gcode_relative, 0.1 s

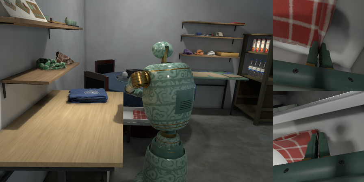R 514 -213 641, 12 16 -98, -55 -81 -20, 5. L 337 -100 641, 11 15 -98, -54 -82 -18, 6. Base. Camera -1021 1105 1397, 77 -58 -26, -59 -80 5

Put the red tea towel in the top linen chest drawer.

T1 G91 G1 X0.0 Y0.0 Z0.0 A0.0 B0.0 C0.0 S2.2
T2 G91 G1 X0.0 Y0.0 Z0.0 A0.0 B0.0 C0.0 S3.1
